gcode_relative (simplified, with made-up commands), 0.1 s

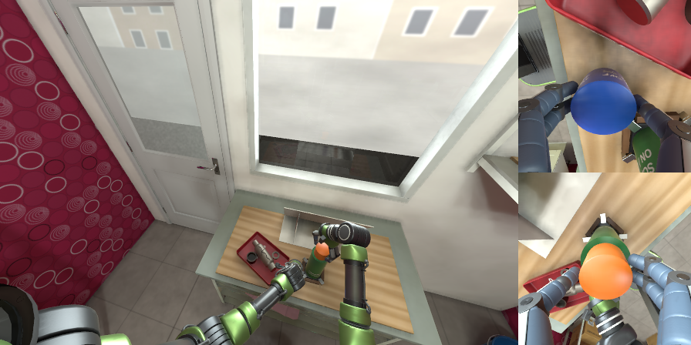R 517 -236 244, 0 0 -100, -83 -56 0, 58, tips 0 -38 145, 12 37 146, -12 38 147. L 453 -121 45, 0 0 -100, 95 -33 0, 65, tips 0 41 146, 12 -41 147, -12 -40 147. Base. Camera 118 5 1021, 75 6 -66, 8 -100 0

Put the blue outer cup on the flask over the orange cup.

T1 G91 G1 X-0.1 Y0.1 Z10.0 A0.0 B0.0 C0.0 S71.2
T2 G91 G1 X-0.2 Y0.2 Z2.2 A0.0 B0.0 C0.0 S48.5
T2 M100 (thumb) 0.0 3.6 -1.0
T2 M100 (index) 0.0 1.3 0.0
T2 M100 (middle) 0.0 -2.7 0.0
